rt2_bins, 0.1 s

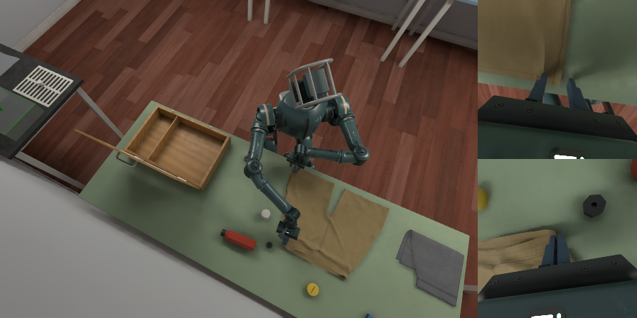R 702 -218 825, 50 -16 -85, -52 -84 -15, 3. L 285 -61 826, 3 5 -100, -65 -76 -6, 39. Base. Camera 799 -463 2235, -40 5 -91, 15 99 -1

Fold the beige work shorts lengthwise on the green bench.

0 128 128 128 128 128 128 251 128 128 127 128 128 128 166 128 128 128
